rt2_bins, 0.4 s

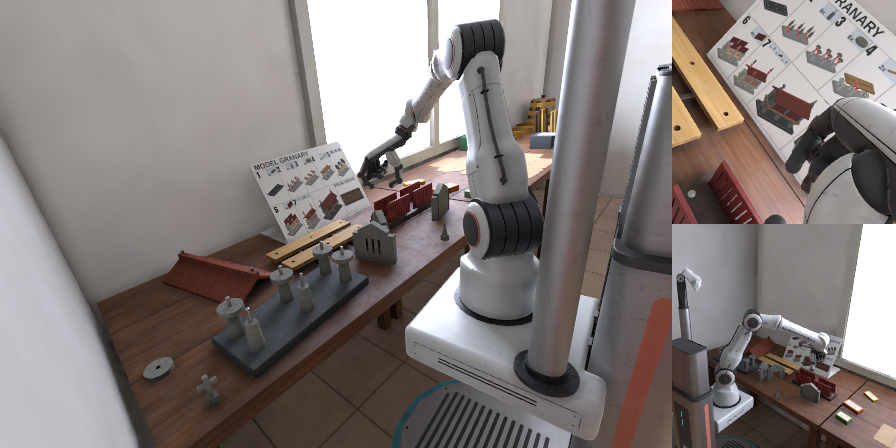R 544 -301 914, -2 7 -100, 92 39 1, 32, tips 22 30 158, 23 103 160, 9 62 105, -14 57 93, -30 55 84. Base. Camera -101 631 1255, 64 -67 -38, -75 -65 -13

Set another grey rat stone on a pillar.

0 143 68 120 128 126 181 196 128 128 128 128 128 128 128 128 128 128 128 128 128 128 128 128 128 128
